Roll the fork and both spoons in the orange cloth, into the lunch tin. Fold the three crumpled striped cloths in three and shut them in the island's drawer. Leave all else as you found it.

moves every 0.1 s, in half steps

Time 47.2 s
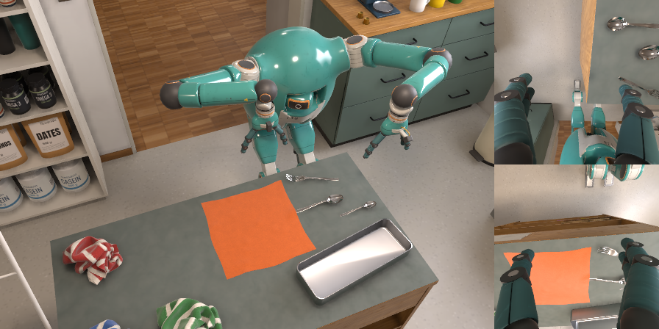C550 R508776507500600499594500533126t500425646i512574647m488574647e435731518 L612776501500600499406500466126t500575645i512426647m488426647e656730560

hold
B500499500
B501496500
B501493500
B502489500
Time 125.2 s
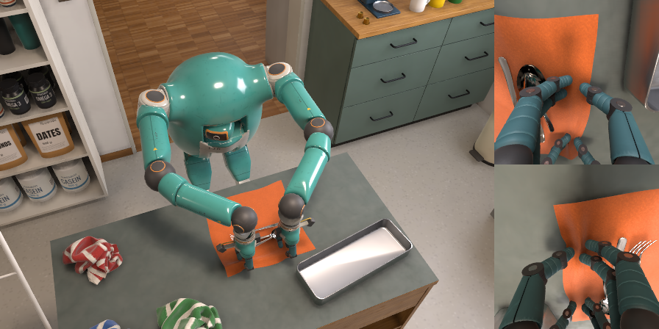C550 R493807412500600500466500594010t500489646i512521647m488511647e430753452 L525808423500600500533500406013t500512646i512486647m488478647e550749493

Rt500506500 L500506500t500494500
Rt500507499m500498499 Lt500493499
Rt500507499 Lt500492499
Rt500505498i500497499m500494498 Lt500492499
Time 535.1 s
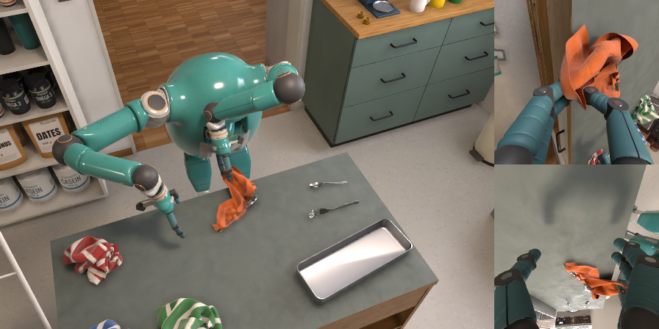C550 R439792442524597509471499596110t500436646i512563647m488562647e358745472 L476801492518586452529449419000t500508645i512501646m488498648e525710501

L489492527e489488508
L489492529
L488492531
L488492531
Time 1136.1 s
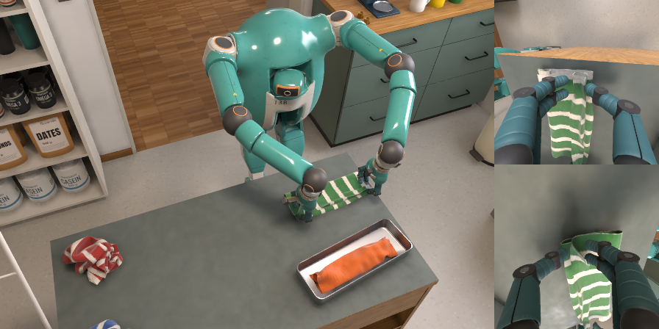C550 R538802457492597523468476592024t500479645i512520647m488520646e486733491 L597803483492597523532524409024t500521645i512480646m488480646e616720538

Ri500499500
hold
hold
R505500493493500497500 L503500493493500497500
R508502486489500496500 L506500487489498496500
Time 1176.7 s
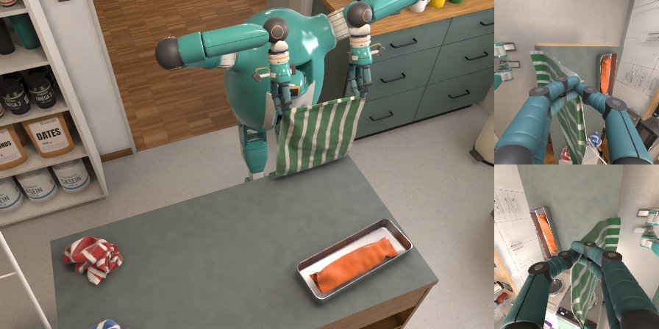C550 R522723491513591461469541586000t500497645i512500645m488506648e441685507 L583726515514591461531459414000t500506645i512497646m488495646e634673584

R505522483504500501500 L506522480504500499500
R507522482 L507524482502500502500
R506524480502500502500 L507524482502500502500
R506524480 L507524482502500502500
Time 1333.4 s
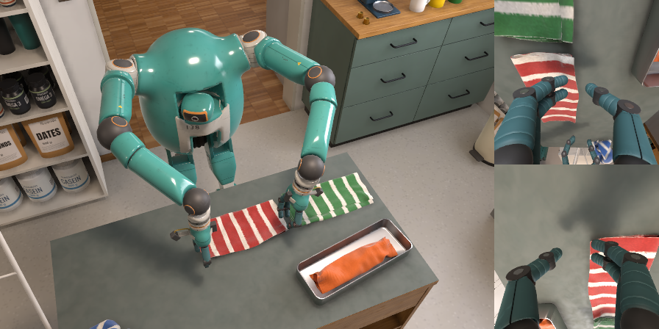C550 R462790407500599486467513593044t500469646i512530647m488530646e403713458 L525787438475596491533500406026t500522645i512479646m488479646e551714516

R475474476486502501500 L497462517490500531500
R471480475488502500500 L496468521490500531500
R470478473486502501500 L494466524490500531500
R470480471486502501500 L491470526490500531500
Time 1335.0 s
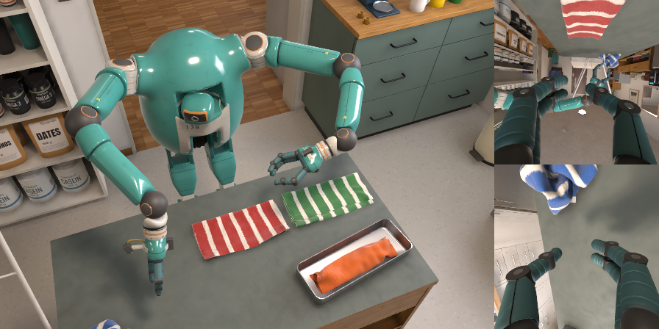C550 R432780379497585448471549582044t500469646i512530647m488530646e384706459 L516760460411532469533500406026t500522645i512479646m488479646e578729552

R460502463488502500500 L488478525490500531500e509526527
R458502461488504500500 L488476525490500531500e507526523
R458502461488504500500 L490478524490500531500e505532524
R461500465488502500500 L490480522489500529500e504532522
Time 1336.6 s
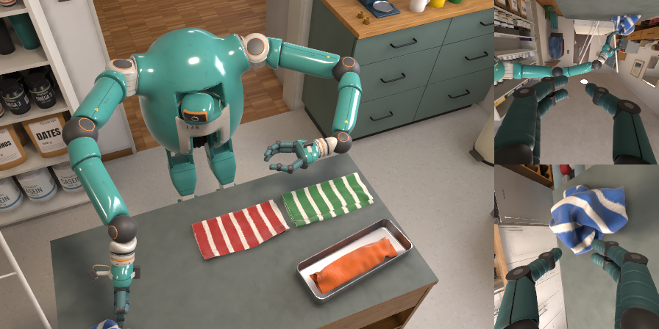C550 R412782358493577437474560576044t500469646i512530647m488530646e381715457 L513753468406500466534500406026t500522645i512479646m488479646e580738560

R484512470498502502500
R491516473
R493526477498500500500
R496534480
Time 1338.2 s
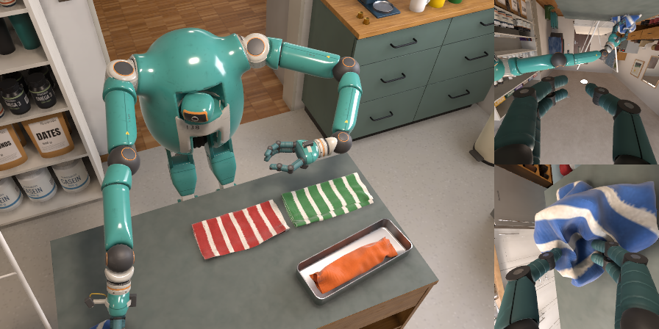C550 R409797347492576436473560575044t500469646i512530647m488530646e404743458 L513753468406500466534500406026t500522645i512479646m488479646e580738560

hold
Rt500505500i500495500m500495500
hold
Rt500505500i500495500
Rt500505500i500495500m500495500
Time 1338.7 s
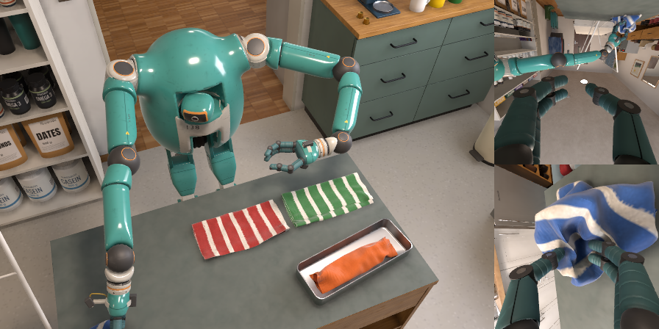C550 R409797347492576436473560575034t500474646i512525647m488525646e404743458 L513753468406500466534500406026t500522645i512479646m488479646e580738560

Rt500505500i500495500m500495500
Rt500505500i500495500
Rt500505500i500495500m500495500
Rt500505500i500495500m500495500
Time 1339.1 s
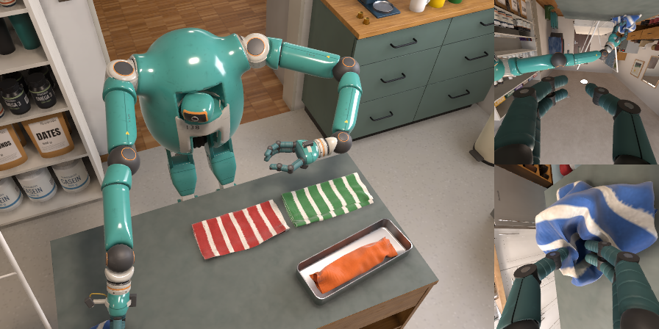C550 R409797347492576436473560575022t500480646i512519647m488520646e404743458 L513753468406500466534500406026t500522645i512479646m488479646e580738560

Rt500505500i500495500
Rt500505500i500495500m500495500
Rt500505500i500495500m500495500
Rt500505500i500495500m500495500
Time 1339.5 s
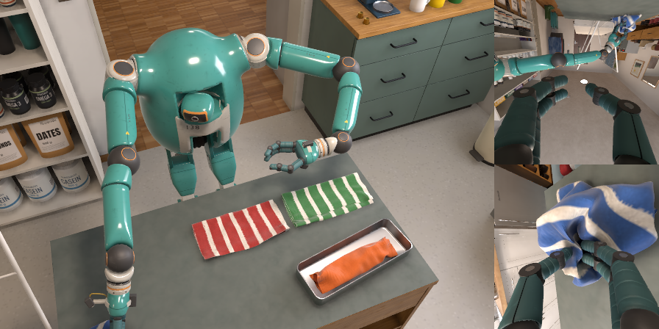C550 R409797347492576436473560575011t500486646i512514647m488514647e404743458 L513753468406500466534500406026t500522645i512479646m488479646e580738560

Rt500505500i500495500m500495500
Rt500505500i500495500m500495500
Rt500505500i500495500m500495500
Rt500505500i500495500m500495500
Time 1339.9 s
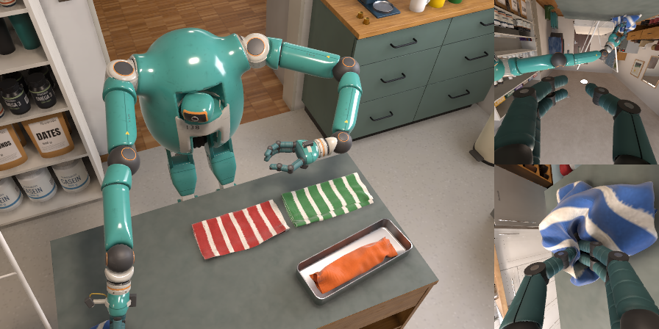C550 R409797347492576436473560575000t500491646i512508647m488509647e404743458 L513753468406500466534500406026t500522645i512479646m488479646e580738560

Rt500506500i500495500m500495500
Rt500506500i500494500m500494500
Rt500502499i500493499m500493499
Rt500502498i500492498m500492499
Rt500513494i500489495m500491496
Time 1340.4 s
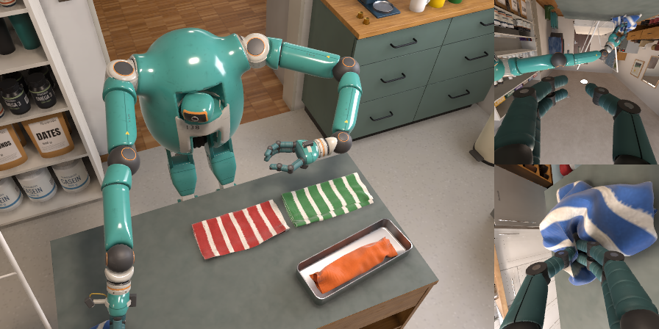C550 R409797347492576436473560575000t500490647i512506648m488505648e404743458 L513753468406500466534500406026t500522645i512479646m488479646e580738560

Rt500524488i500483491m500485492
Rt500533481i500477487m500479487
hold
hold
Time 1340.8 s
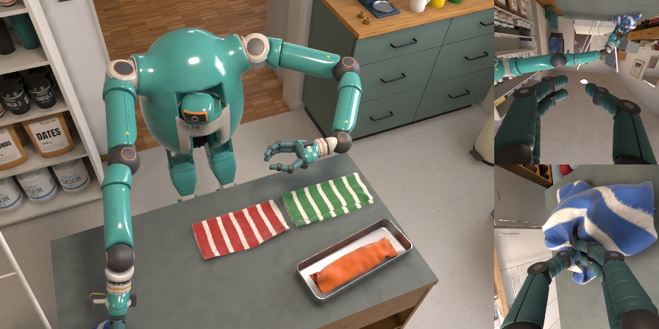C550 R409797347492576436473560575000t500493647i512506648m488506647e404743458 L513753467406500466534500406026t500522645i512479646m488479646e580738560

Rm500478488
hold
hold
R504486499e461464489
R503478506e428436485
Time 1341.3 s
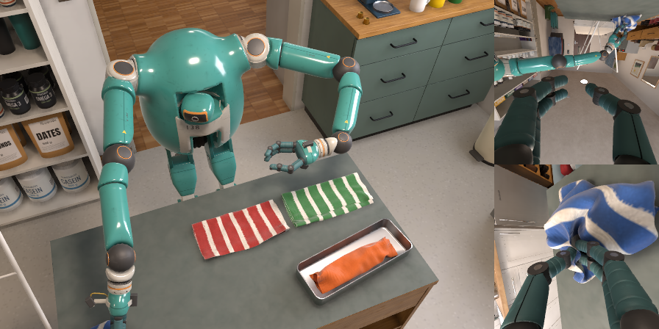C550 R409795346491576436473560575000t500493647i512506648m488506647e401740457 L513753467406500466534500406026t500522645i512479646m488479646e580738560

R498476511500500498500
R502476510
R503474507
R506462511500498498500
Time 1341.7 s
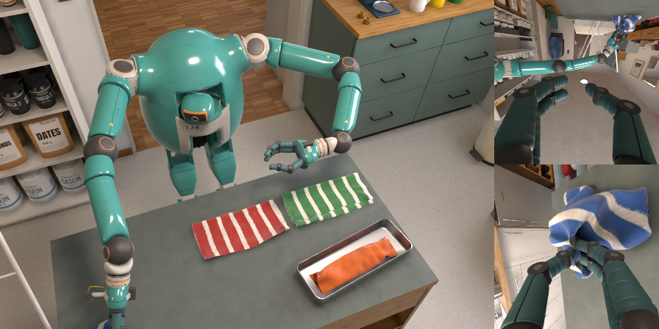C550 R410790349492576436473561575000t500493647i512506648m488506647e391730455 L513753467406500466534500406026t500522645i512479646m488479646e580738560

R505446515499498496500
R506434519499498496500
R508432523501498496500
R513432524501496496500
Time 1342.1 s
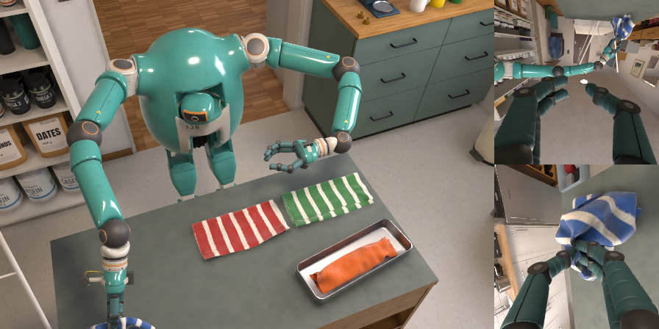C550 R411776353496576435474562574000t500493647i512506648m488506647e383717456 L513753468406500466534500406026t500522645i512479646m488479646e580738560

R512434522499496494500
R512434522499496494500
R513434524499496494500
R515432526
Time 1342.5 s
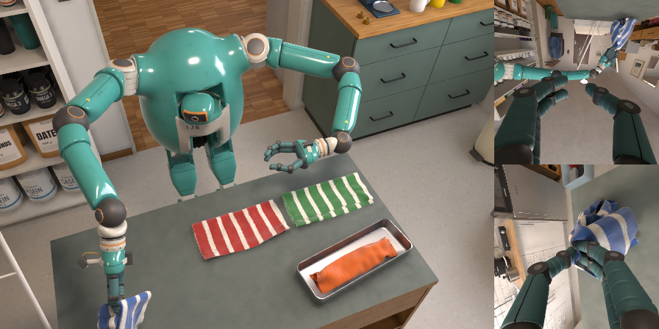C550 R414761358501575434474564572000t500493647i512506648m488506647e376706460 L513753468406500466534500406026t500522645i512479646m488479646e580738560

R517434525499498496500
R517434527499496494500
R516438528499496494500
R517438527499496494500
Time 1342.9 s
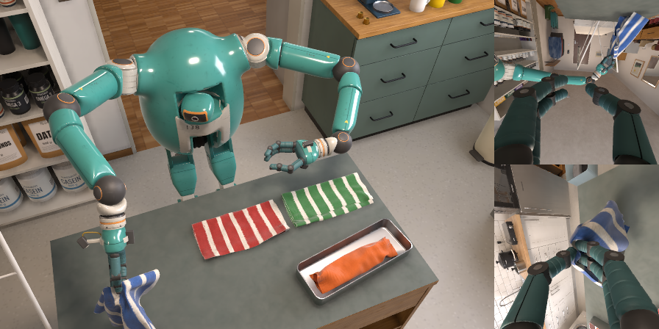C550 R418747364505574433475566571000t500493647i512506648m488506647e371699463 L513753468406500466534500406026t500522645i512479646m488479646e580738560

R520440529499496494500
R520442531499496494500
R519444533501496496500
R523444532501494496500
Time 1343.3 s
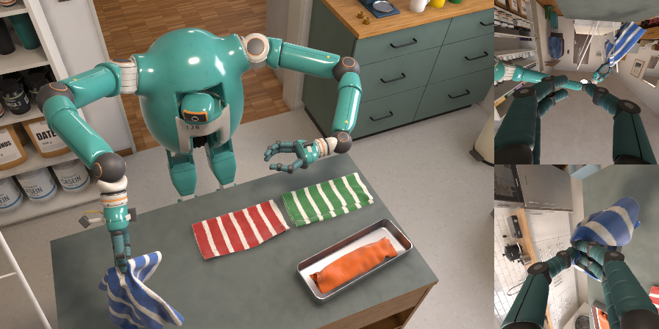C550 R422734372510574433475567570000t500493647i512506648m488506647e368693467 L513753468406500466534500406026t500522645i512479646m488479646e580738560

R523444534501494494500
R524446538503494493500
R526444540503494493500e495472517
R528446539503494493500
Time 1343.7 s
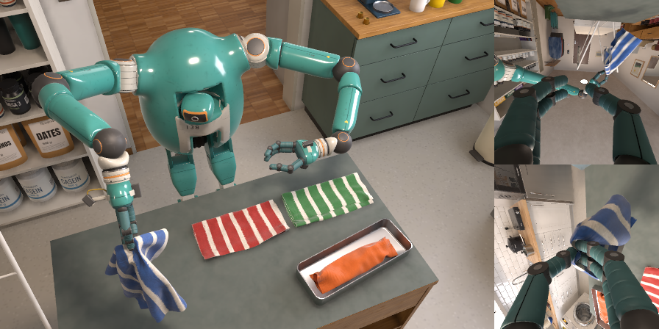C550 R428722380517574435475567570000t500493647i512506648m488506647e366687470 L513753467406500466534500406026t500522645i512479646m488479646e580738560

R528448541503494493500
R528450541503494495500
R529450543503494495500
R523462532501496496500
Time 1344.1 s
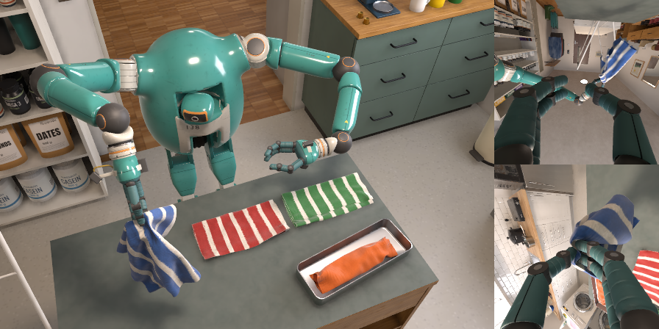C550 R434711389523574437475567570000t500493647i512506648m488506647e365683474 L513753467406500466534500406026t500522645i512479646m488479646e580738560

R509484515
hold
hold
hold
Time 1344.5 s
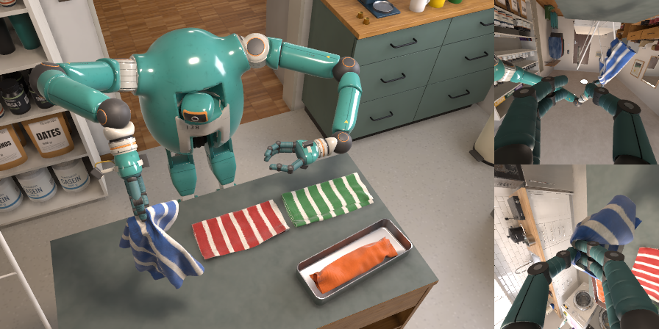C550 R435710390523574437475567570000t500493647i512506648m488506647e365682474 L513753467406500466534500406026t500522645i512479646m488479646e580738560

hold
hold
hold
R514482520502498498500
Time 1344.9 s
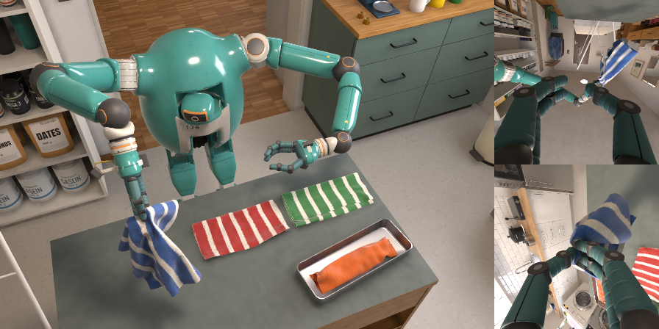C550 R435710391523574437475567570000t500493647i512506648m488506647e365682474 L513753467406500466534500406026t500522645i512479646m488479646e580738560

R526462540501496496500
R532452549501494494500
R530458549503494493500
R530462549503494493500
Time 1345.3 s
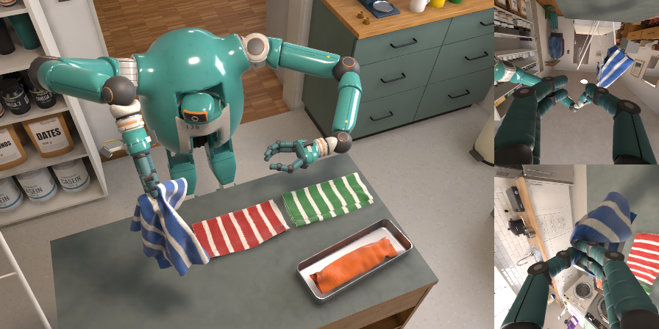C550 R442701401529574439476567570000t500493647i512506648m488506647e365679477 L513753468406500466534500406026t500522645i512479646m488479646e580738560

R530464547503494493500
R530466549505494495500e503480516
R528466552505494495500
R529468554505494495500
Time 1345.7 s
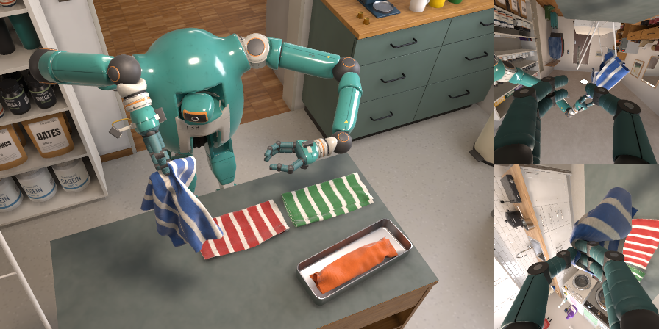C550 R448693412535574443475566571000t500493647i512506648m488506647e365675480 L513753468406500466534500406026t500522645i512479646m488479646e580738560

R529468554505494493500
R529472554505494493500
R531470555505494495500
R529472557505494495500
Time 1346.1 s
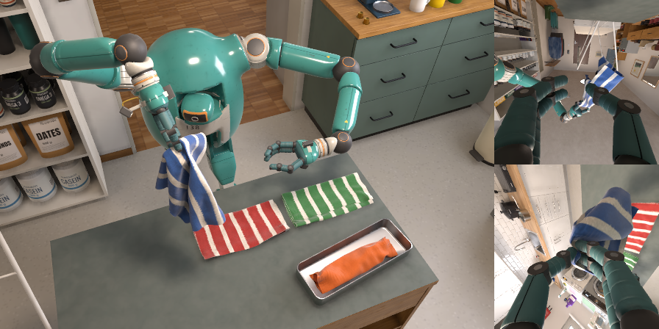C550 R455687425541575447475565572000t500494647i512506648m488506647e366672482 L513753467406500466534500406026t500522645i512479646m488479646e580738560

R530474559505494495500
R530474559505494495500
R530476559505494495500
R530478561505494493500e505482517
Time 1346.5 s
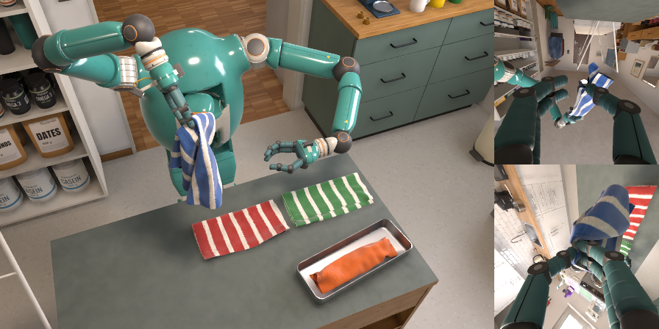C550 R461682438546575452474563573000t500494647i512506648m488506647e368669484 L513753467406500466534500406026t500522645i512479646m488479646e580738560

R531480563505494493500
R529482566505494495500
R528484560505494495500
R517490535
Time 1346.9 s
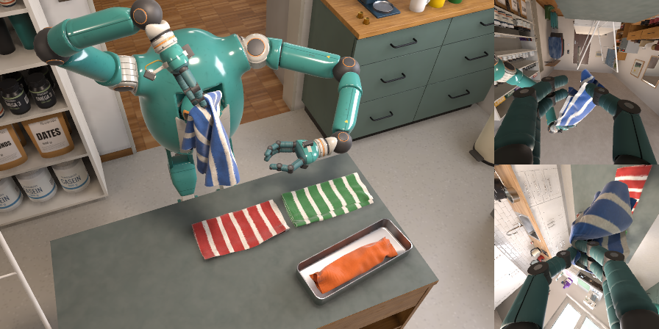C550 R467678451551574456474562574000t500494646i512506648m488506647e370665488 L513753468406500466534500406026t500522645i512479646m488479646e580738560

hold
R500500502
hold
hold
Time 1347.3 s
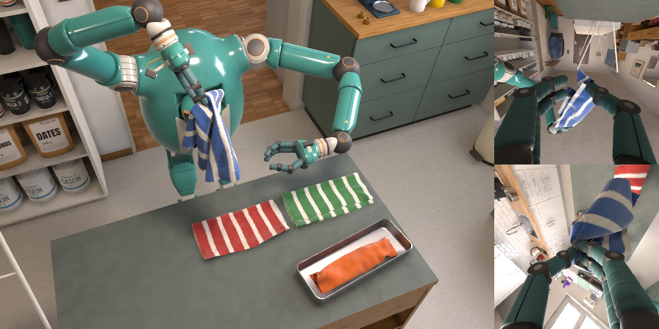C550 R467678452551574456474562574000t500494646i512506648m488506647e370665488 L513753467406500466534500406026t500522645i512479646m488479646e580738560

hold
hold
hold
hold
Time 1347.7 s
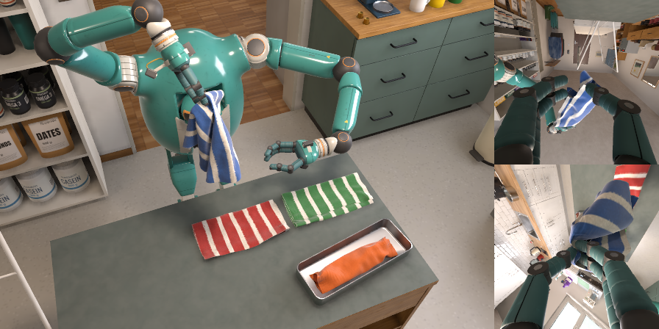C550 R467678452551574456474562574000t500494646i512506648m488506647e370665488 L513753467406500466534500406026t500522645i512479646m488479646e580738560

hold
hold
hold
hold
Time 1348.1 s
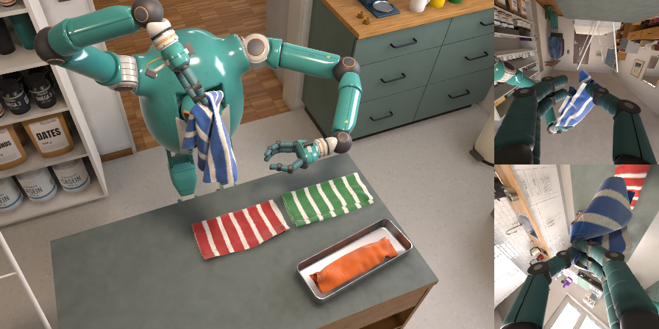C550 R467678452551574456474562574000t500494646i512506648m488506647e370665488 L513753468406500466534500406026t500522645i512479646m488479646e580738560

hold
hold
hold
hold
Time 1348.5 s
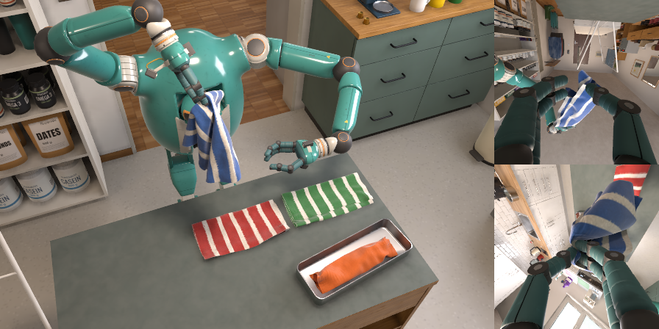C550 R467678452551574456474562574000t500494646i512506648m488506647e370665488 L513753468406500466534500406026t500522645i512479646m488479646e580738560

hold
hold
hold
hold
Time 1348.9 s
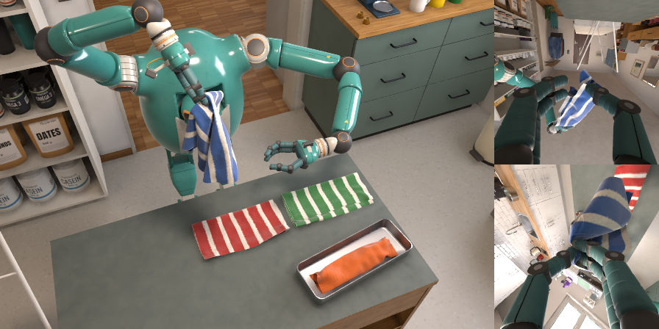C550 R467678452551574456474562574000t500494646i512506648m488506647e370665488 L513753468406500466534500406026t500522645i512479646m488479646e580738560

hold
hold
hold
hold
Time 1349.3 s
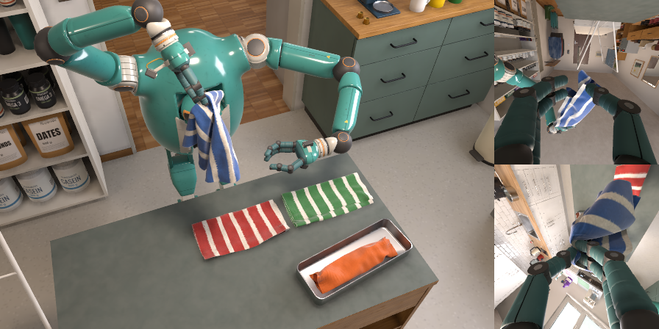C550 R467678452551574456474562574000t500494646i512506648m488506647e370665488 L513753468406500466534500406026t500522645i512479646m488479646e580738560

hold
hold
hold
hold
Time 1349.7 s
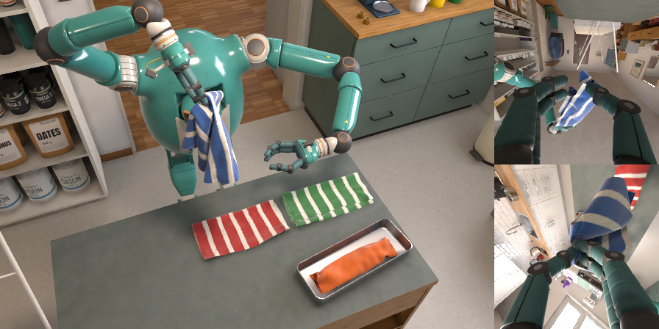C550 R467678452551574456474562574000t500494646i512506648m488506647e370665488 L513753467406500466534500406026t500522645i512479646m488479646e580738560

hold
hold
hold
hold
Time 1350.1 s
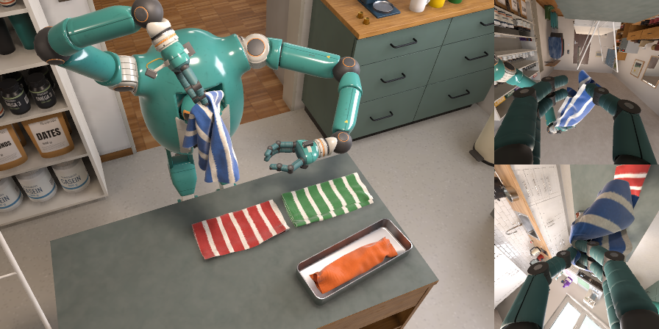C550 R467678452551574456474562574000t500494646i512506648m488506647e370665488 L513753468406500466534500406026t500522645i512479646m488479646e580738560

hold
hold
hold
hold
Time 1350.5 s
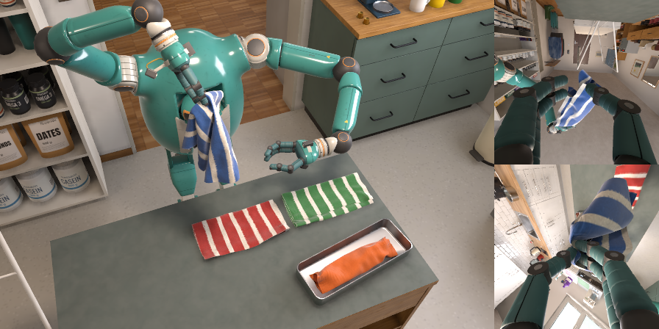C550 R467678452551574456474562574000t500494646i512506648m488506647e370665488 L513753468406500466534500406026t500522645i512479646m488479646e580738560

hold
hold
hold
hold
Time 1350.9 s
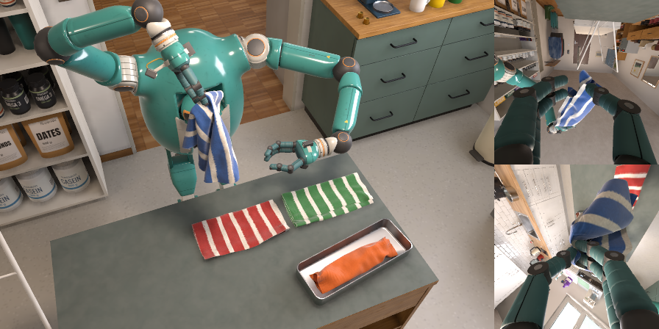C550 R467678452551574456474562574000t500494646i512506648m488506647e370665488 L513753468406500466534500406026t500522645i512479646m488479646e580738560

hold
hold
hold
hold
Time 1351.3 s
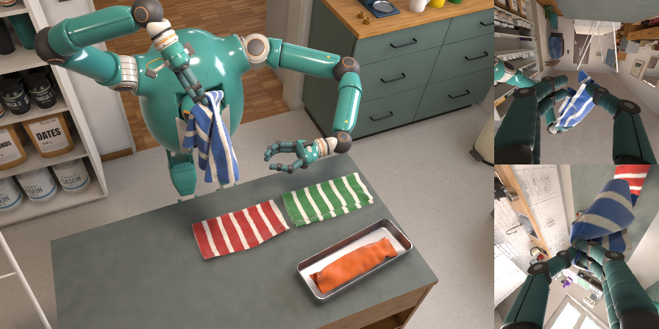C550 R467678452551574456474562574000t500494646i512506648m488506647e370665488 L513753468406500466534500406026t500522645i512479646m488479646e580738560

hold
hold
hold
hold
hold
